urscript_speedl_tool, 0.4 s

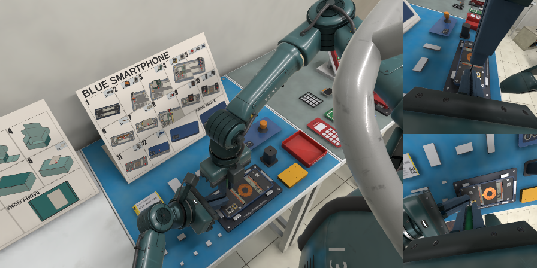R 20 618 375, 0 100 0, 81 0 59, 12. L 9 676 369, 69 53 49, 59 0 -81, 4. Base. Camera 1525, -5 75 66, 100 7 0

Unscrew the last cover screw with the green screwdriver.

speedl(in_tool([0.000, 0.000, 0.000, 0.00, 0.00, 0.00]), a=5) # right
rq_move(255) # right
speedl(in_tool([0.000, 0.000, 0.000, 0.00, 0.00, 0.00]), a=5) # left
rq_move(241) # left
set_base([0.000, 0.000, 0.000])
